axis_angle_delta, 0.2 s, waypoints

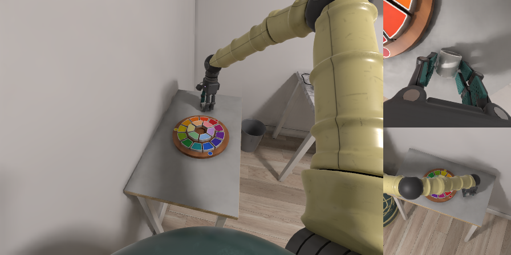R 842 -345 32, 0 7 -100, 100 -1 0, 54. Base. Camera 128 -26 608, 68 -22 -70, -30 -95 0

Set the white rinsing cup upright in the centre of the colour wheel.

position: 0.0 0.8 0.3; rotation: -1.00 0.03 0.00 14.2
base: 0.0 0.0 0.0
